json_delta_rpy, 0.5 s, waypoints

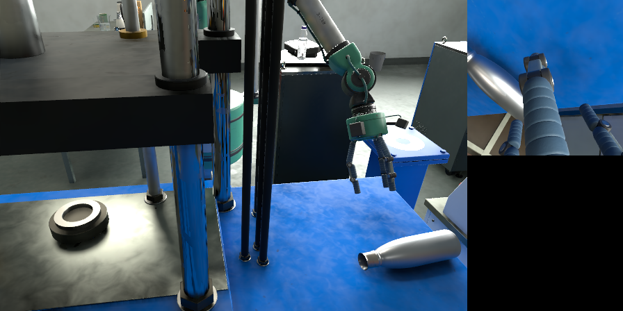R 722 424 104, 54 10 -83, -82 -14 -55, 93. Camera 1440 -71 644, -86 12 -49, 13 99 0

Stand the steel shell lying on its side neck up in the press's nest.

{"arm": {"position": {"x": 85.4, "y": 30.8, "z": 8.4}, "rotation": {"roll": -0.8, "pitch": 2.9, "yaw": -2.5}}}
